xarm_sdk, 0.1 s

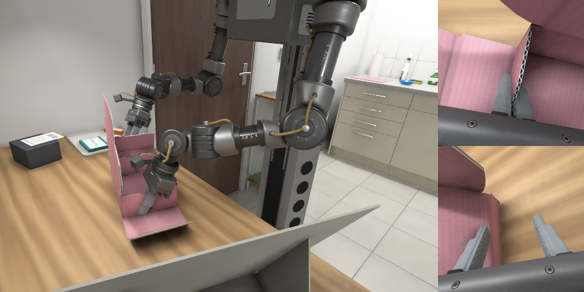R 521 -124 97, 48 29 -83, 16 -96 -24, 62. L 523 164 18, 47 0 -88, 3 -100 1, 3. Base. Camera 611 764 468, -42 -82 -40, -90 43 6
right.set_servo_cartesian([520.7, -123.7, 96.9, -163.5, -30.5, 1.2])
right.set_gripper_position(478)
left.set_servo_cartesian([523.4, 163.7, 18.1, 179.3, -27.9, 2.1])
left.set_gripper_position(21)
base.move(0.0, 0.0, 0.0)

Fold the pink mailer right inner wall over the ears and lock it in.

right.set_servo_cartesian([522.8, -99.2, 110.5, -162.9, -28.0, 1.1])
right.set_gripper_position(424)
left.set_servo_cartesian([522.3, 165.5, 5.2, 179.8, -27.5, 1.8])
left.set_gripper_position(1)
